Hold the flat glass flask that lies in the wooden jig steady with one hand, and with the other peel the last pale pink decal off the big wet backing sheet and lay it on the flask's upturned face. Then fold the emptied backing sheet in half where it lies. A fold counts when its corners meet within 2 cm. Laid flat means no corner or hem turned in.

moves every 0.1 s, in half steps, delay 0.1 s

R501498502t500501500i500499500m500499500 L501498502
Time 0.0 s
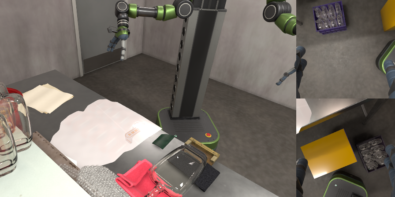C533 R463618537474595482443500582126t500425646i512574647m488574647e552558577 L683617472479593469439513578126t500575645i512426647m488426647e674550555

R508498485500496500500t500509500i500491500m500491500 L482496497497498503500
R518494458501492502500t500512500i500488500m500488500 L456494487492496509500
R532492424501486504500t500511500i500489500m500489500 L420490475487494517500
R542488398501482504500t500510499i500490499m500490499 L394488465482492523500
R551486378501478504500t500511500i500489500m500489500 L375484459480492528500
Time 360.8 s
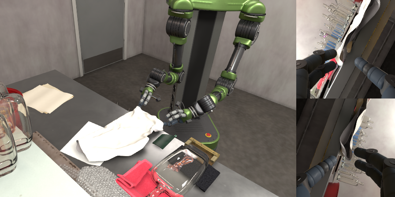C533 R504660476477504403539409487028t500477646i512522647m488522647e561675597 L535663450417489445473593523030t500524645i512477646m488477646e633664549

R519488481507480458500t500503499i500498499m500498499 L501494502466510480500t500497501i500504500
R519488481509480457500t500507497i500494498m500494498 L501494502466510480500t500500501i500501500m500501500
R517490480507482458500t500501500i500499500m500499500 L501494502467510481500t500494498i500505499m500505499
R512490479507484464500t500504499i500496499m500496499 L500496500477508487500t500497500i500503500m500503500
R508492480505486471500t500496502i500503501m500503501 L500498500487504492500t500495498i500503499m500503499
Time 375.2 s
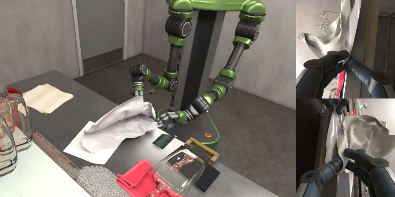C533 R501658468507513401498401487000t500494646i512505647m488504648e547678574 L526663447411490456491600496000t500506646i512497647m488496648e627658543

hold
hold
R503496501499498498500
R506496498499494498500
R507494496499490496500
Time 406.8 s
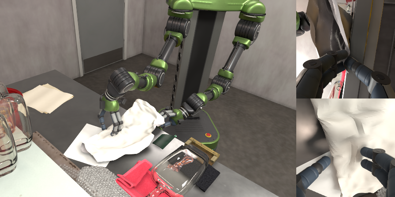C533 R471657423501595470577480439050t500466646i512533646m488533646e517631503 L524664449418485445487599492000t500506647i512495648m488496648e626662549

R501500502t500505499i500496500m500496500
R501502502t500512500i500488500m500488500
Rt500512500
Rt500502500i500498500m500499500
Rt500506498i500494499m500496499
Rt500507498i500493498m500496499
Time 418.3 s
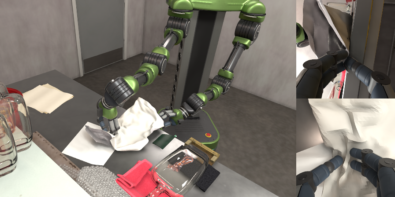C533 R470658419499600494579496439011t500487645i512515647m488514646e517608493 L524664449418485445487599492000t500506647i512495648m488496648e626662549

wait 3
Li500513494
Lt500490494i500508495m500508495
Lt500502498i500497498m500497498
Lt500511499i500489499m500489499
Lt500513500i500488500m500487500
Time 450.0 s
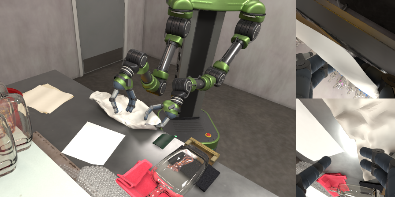C533 R484642440504589454577526558048t500467645i512532646m488532647e524660528 L513658442416537460554554436019t500519645i512482646m488482646e609643537

R474484490454526500500
R474484490454526500500
R474484490454526502500 Lt500507502
R474486490454524502500
R474486490454524502500
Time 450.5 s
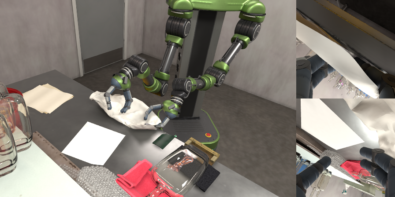C533 R478639437493570429585542533048t500467645i512532646m488532647e528666537 L513658442416537460554554436020t500519645i512482646m488482646e609643537

R475486489454524502500
R475486489454526502500
R475486489455526498500
R482490491458534469500
R492494494463542432500
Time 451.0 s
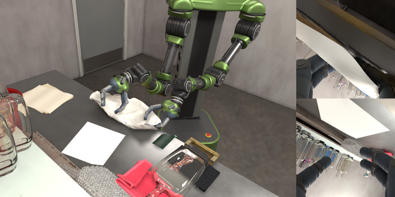C533 R471636434478543412588548501048t500467645i512532646m488532647e532671544 L513658442416537460554554436020t500519645i512482646m488482646e609643537

R497494499464548402500 Lt500506502
R500496500465550387500
R501496502465552381500
R501498502467550380500
R501498502469550380500
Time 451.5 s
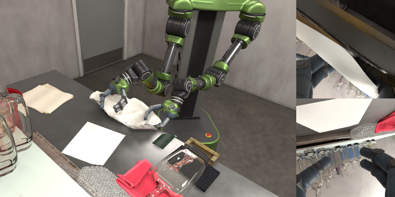C533 R470635433475536410591478466048t500467645i512532646m488532647e531667538 L513658442416537460554554436020t500519646i512482646m488482646e609643537

R501498502469550380500
R503496501469548378500
R501498502469548378500
R501496502467548380500 Lt500507501
R501498502467548380500
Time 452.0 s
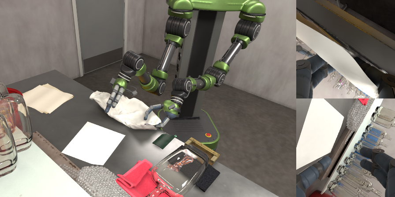C533 R470635433474536410528414457048t500467645i512532646m488532647e522660529 L513658442416537460554554436020t500519646i512482646m488482646e609643537

R501498502467548380500
R501498504467548378500
R499498504467548378500
R501498504468548382500
R514500504479544404500
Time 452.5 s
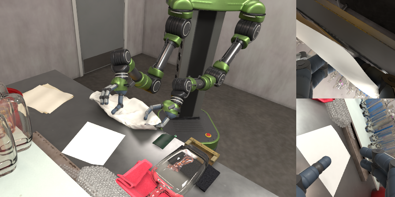C533 R470635433474537411443420484048t500467645i512532646m488532647e515658530 L513658442416537460554554436020t500519645i512482646m488482646e609643537

R528502503497540432500
R540502502510534455500
R547502502519532467500
R547502502520532470500
R547504502522532470500
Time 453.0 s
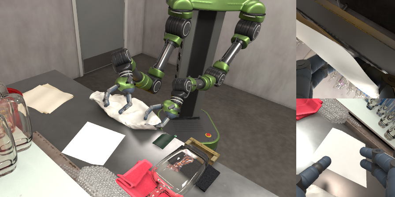C533 R476636434468549419413451505048t500467645i512532646m488532647e516659531 L513658442416537460554554436020t500519645i512482646m488482646e609643537

R547504502522532470500
R547502502522530470500 Lt500506502
R547502502520530472500
R547502502520532472500
R545504502522532470500
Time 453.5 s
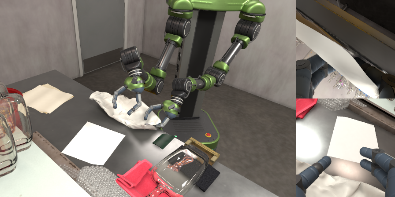C533 R485637434464567435407468519048t500467645i512532646m488532647e519656525 L513658442416537460554554436020t500519645i512482646m488482646e609643537

R545504502522532470500
R544502500522532470500
R544504500522532470500
R544504500522532470500
R545504502520530472500
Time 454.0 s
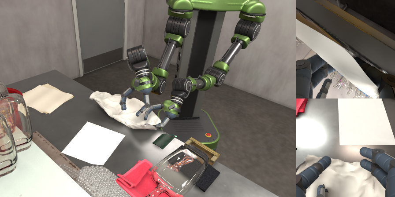C533 R494639435467583455408484536048t500467645i512532646m488532647e522653520 L513658442416537460554554436020t500519646i512482646m488482646e609643537

R545510502516522478500
R545514502510514486500 Lt500507502
R532514502
hold
hold
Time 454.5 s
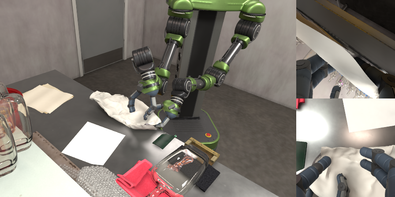C533 R502641435473590467412491547048t500467645i512532646m488532647e525652517 L513658442416537460554554436020t500519646i512482646m488482646e609643537

hold
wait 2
R504510501
R504522501
R506532500 Lt500506501
R506536500
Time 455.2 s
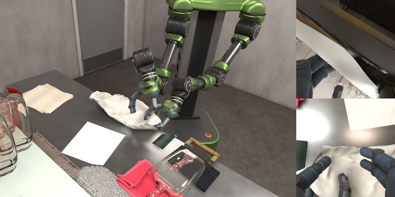C533 R503643435473590466412491547048t500467645i512532646m488532647e526653517 L513658442416537460554554436020t500519646i512482646m488482646e609643537

R506536500
R506536498
R506532498
R505528496
R505526496
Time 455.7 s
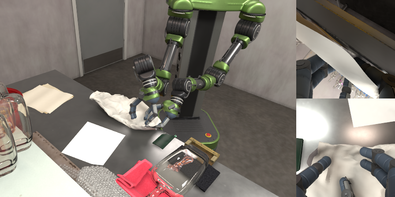C533 R504650435473590467412491547048t500467645i512532646m488532647e527656521 L513658442416537460554554436020t500519645i512482646m488482646e609643537

R504526494
R504524494
R503520495
R503518497
R501514497
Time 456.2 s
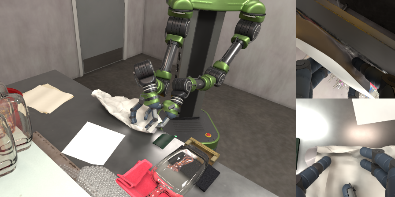C533 R504656433473590467412491547048t500467645i512532646m488532647e529658523 L513658442416537460554554436020t500519645i512482646m488482646e609643537

R502514499
R500512500
R500508500
R500504500
Lt500507502
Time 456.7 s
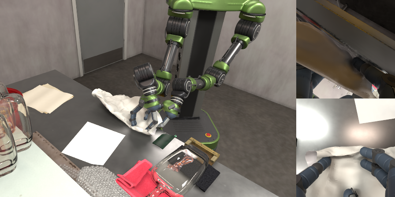C533 R504658433473590466412491547048t500467645i512532646m488532647e529659524 L513658442416537460554554436020t500519645i512482646m488482646e609643537

hold
hold
hold
hold
hold
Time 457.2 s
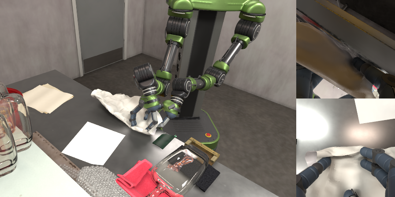C533 R504659433473590466412491547048t500467645i512532646m488532647e529659524 L513658442416537460554554436020t500520646i512482646m488482646e609643537

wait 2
Lt500506501
hold
R500500500
R496500495500502500500i500499501
R495502491
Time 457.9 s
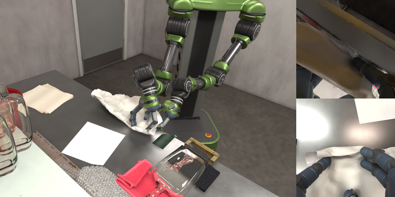C533 R504659433473590466412491547048t500467645i512532646m488532647e529659524 L513658442416537460554554436020t500519645i512482646m488482646e609643537

R492502488t500501501 Lt500506502
R492502488500502500500
R492502488
R492502488501504502500
R489502487i500501499
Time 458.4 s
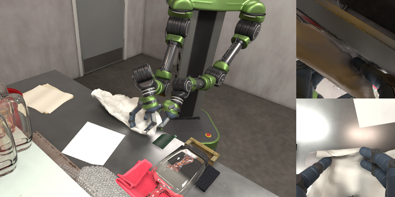C533 R503658431473590467412491548047t500468646i512531647m488532647e529658522 L513658442416537460554554436020t500519646i512482646m488482646e609643537

R489502487t500499500
R489502487500502500500
R492502488500502500500
hold
R497502497
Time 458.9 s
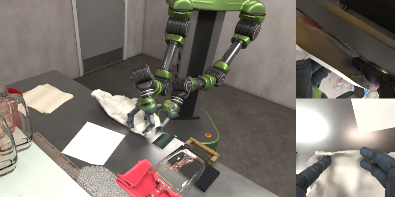C533 R501658428472590467413491549047t500467646i512532646m488531646e528656521 L513658442416537460554554436020t500519646i512482646m488482646e609643537

Rt500499499
hold
Rm500502500
Lt500505501
hold
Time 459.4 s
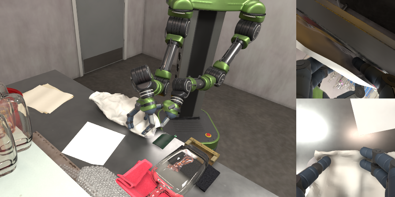C533 R501659428472590467414491549048t500466645i512532646m488531646e528656520 L513658442416537460554554436020t500519646i512482646m488482646e609643537

Rt500500501m500502501
hold
Rm500502501
hold
hold
